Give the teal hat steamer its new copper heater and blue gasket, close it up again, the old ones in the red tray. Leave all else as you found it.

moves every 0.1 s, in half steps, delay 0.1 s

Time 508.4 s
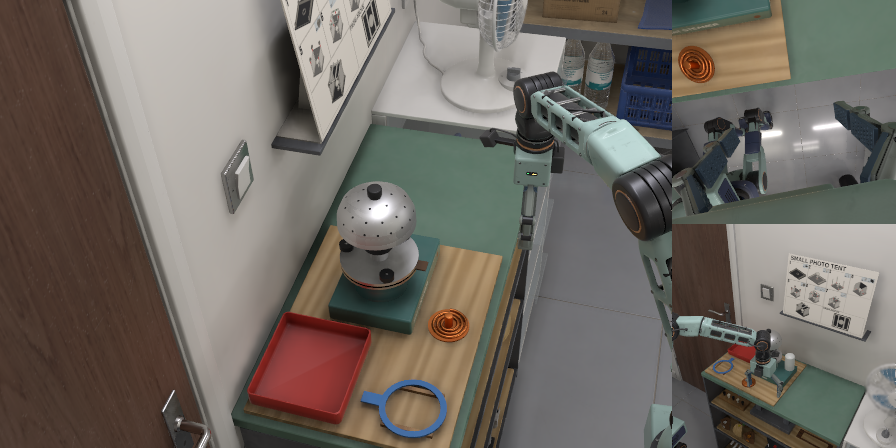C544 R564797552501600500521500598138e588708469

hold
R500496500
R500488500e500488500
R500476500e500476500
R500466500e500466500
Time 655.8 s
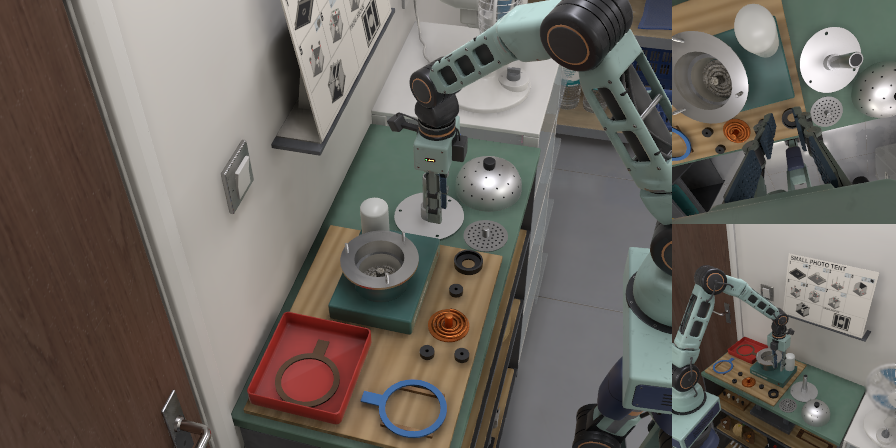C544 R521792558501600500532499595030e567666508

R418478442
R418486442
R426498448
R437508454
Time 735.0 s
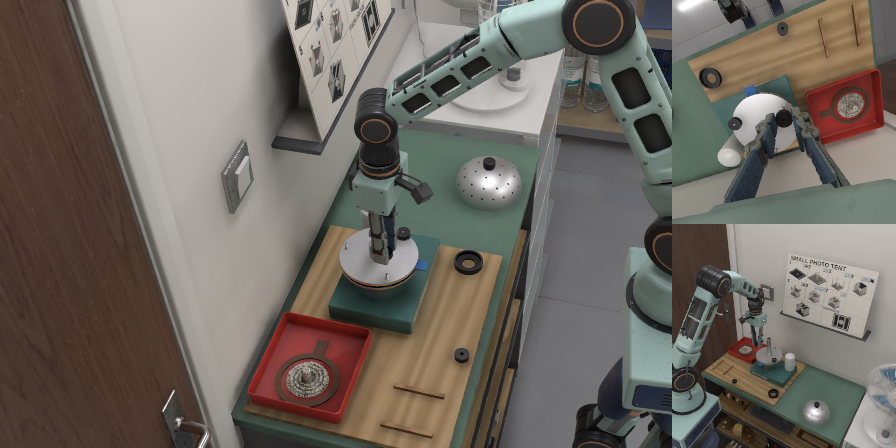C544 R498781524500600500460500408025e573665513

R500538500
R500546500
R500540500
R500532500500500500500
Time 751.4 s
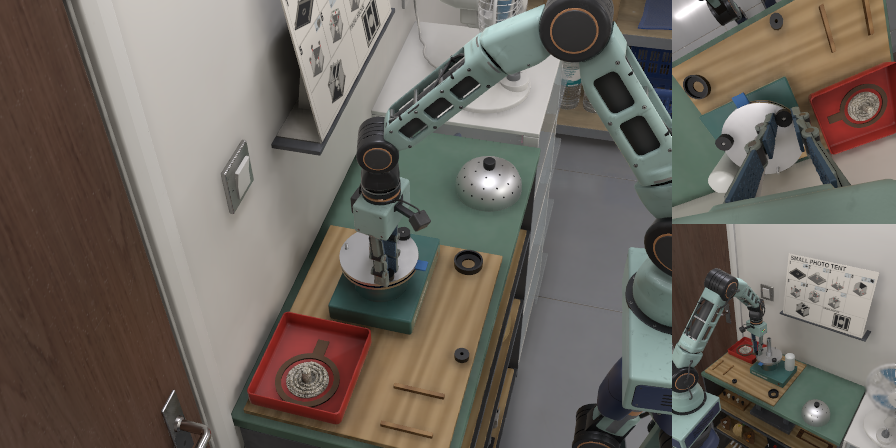C544 R498795524501600500454500411025e567670517

R500502500500548500500
R500502500500592500500
R500502500500612500500
R500502500500614500500e488492463
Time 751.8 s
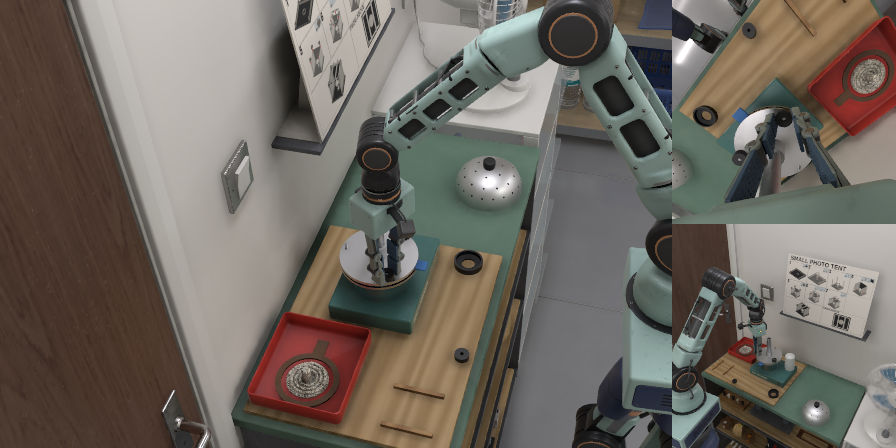C544 R498795524500600500419500442025e566669514

R500502500500616500500
R500502500500614500500
R500502500500612500500
R500500500500614500500
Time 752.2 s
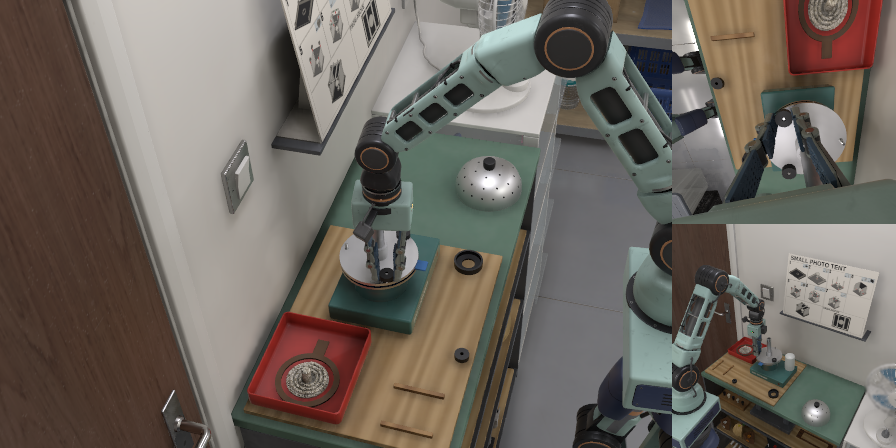C544 R498795524500600500403500525025e563668507

R500502500500614500500
R500502500500614500500
R500502500498614499500
R500502500498614499500
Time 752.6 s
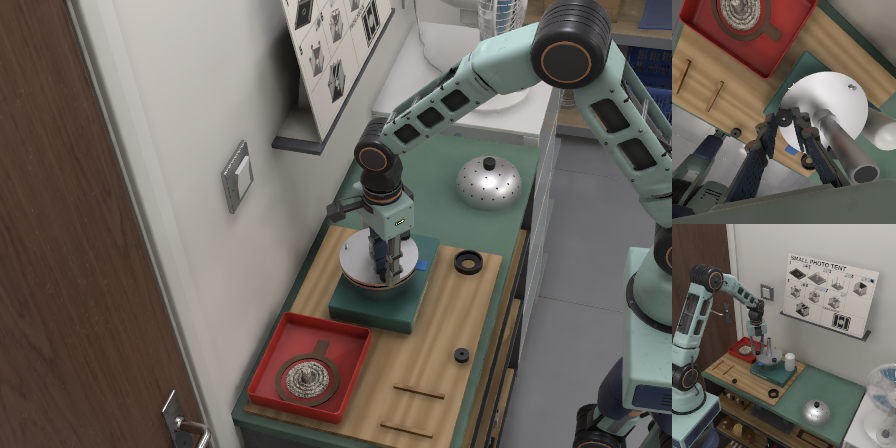C544 R499795524500600500456500590025e562668501

R500500500498616499500
R500500500498614499500
R500500500498612499500
R500500500500616500500
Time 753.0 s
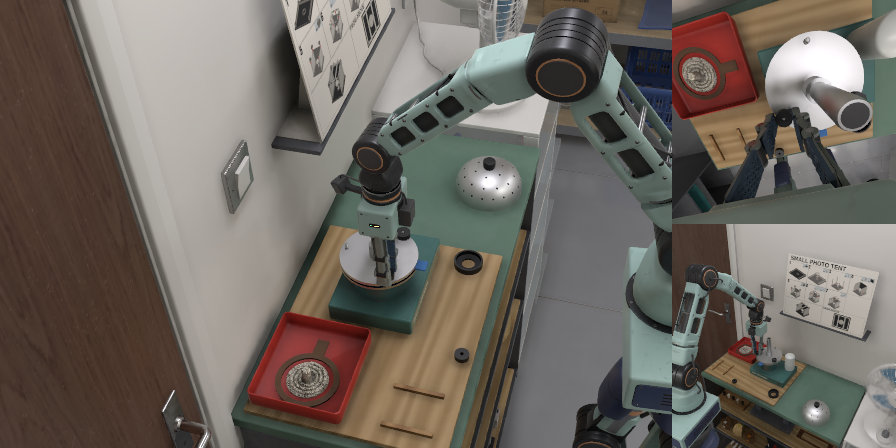C544 R499795524501600500540500592025e559668495

R500502500500616500500e485508463
R500502500500614500500
R500500500500614500500
R500500500500612500500
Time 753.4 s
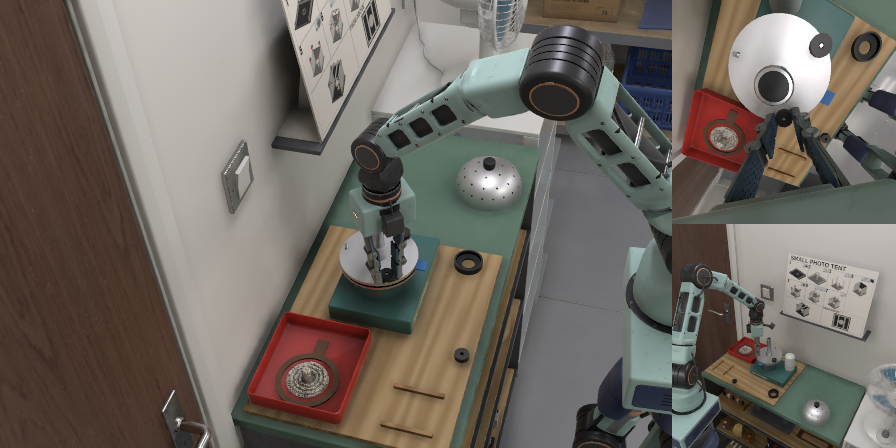C544 R499795524501600500596499528025e556670488

R500500500500614500500
R500502500498616499500
R502502501500616497500
R502500501500614497500
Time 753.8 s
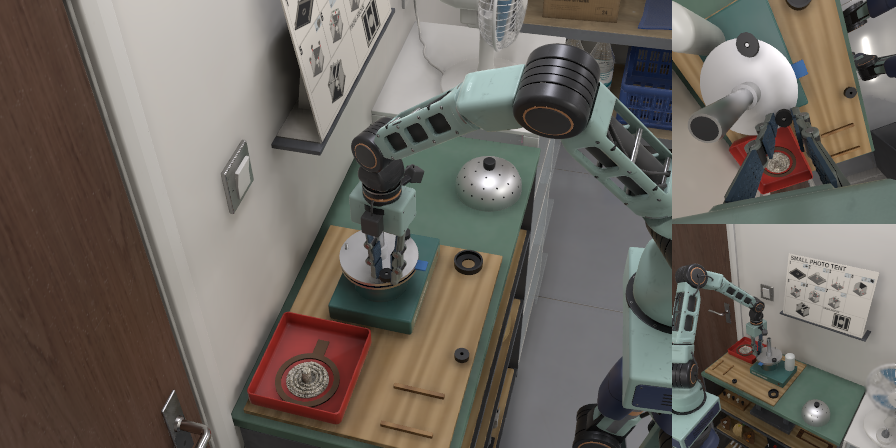C544 R498795524500600499583500444025e554672481

R502500501500614497500
R502500501498614499500e480524460
R502500501498616499500
R500500500500614497500
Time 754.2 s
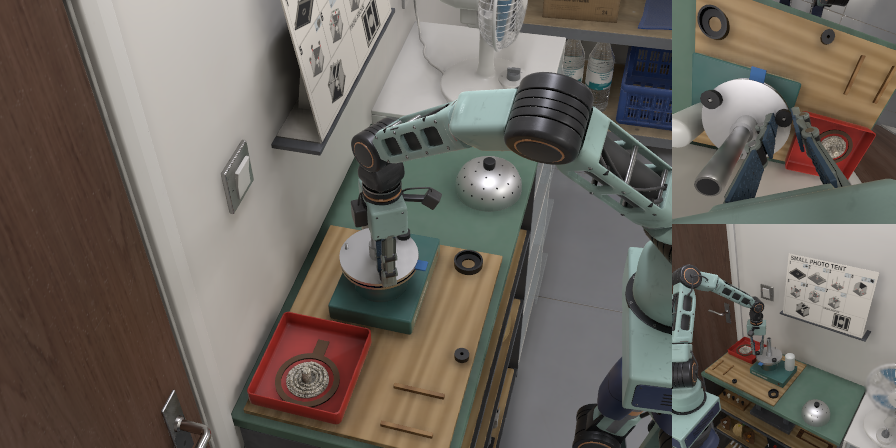C544 R498795524500600500522500402025e550676473

R500500500500616497500
R500500500498606499500
R500500500500564500500
R500500500500524500500
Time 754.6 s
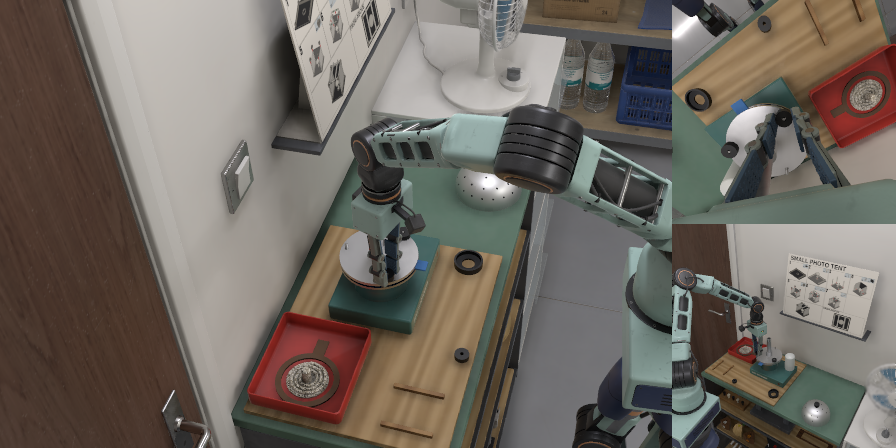C544 R498795525501600499436500423025e547681465

hold
hold
R500500500500498500511
hold
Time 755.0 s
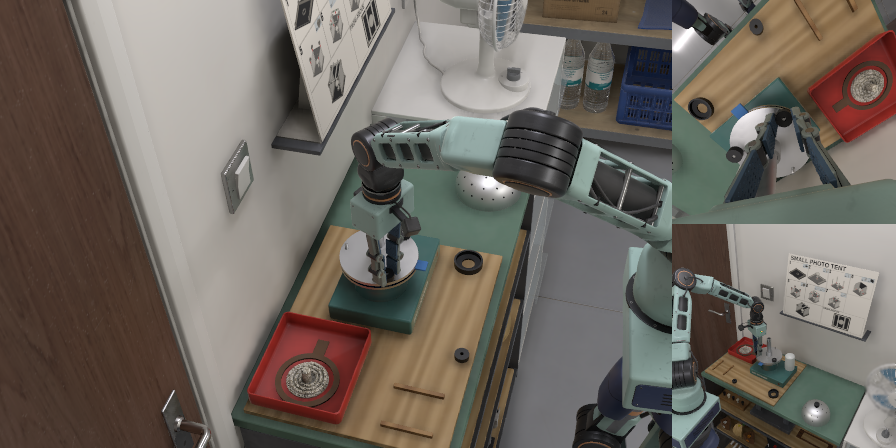C544 R498795525500600499433500426025e546682465

hold
hold
R500500500500494500500
R500500500500454500500
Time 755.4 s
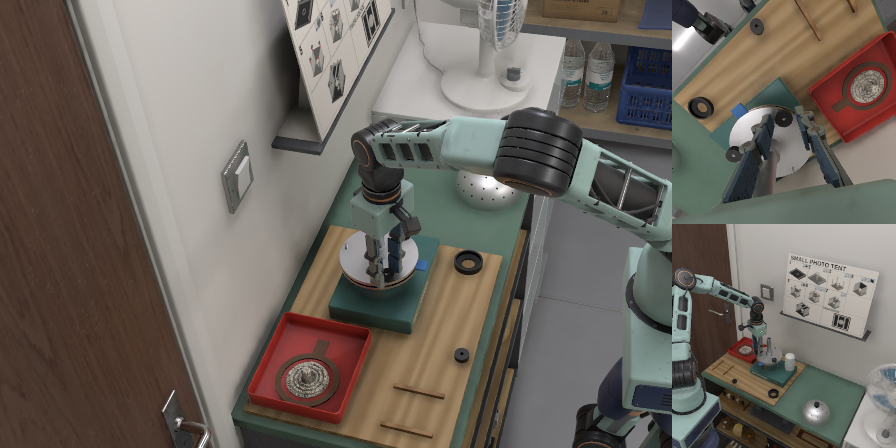C544 R498795525500600499434500425036e546682465

R500500500500412500500
R502500501502394501500
R500500500502388501500
R501500498500388500500
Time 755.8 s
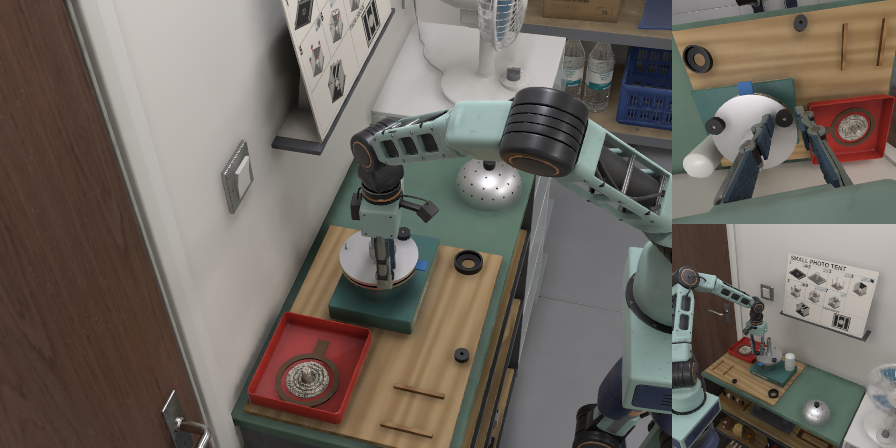C544 R499795525501600500493500400036e549678470

R500500500500390500500
R500500500500390500500
R500500500499390502500
R500500500499388502500
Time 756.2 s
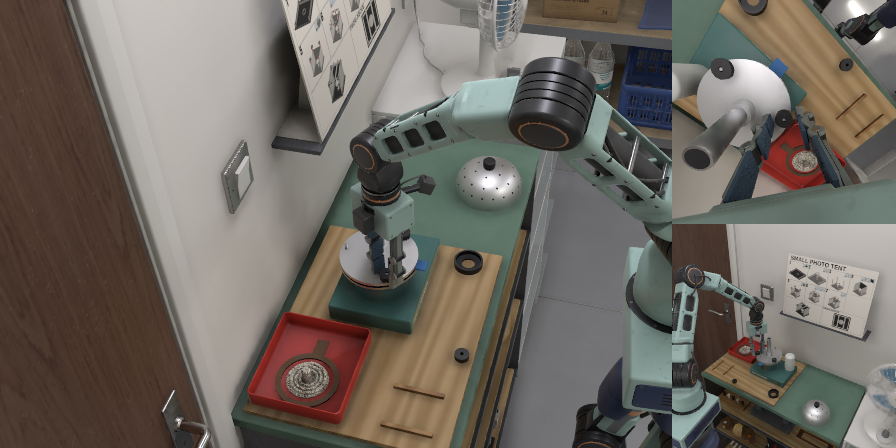C544 R499795524501600500570499428036e552674477

R502500501500390500500
R500500500500390500500
R500500500500390500500
R500498500500390500500
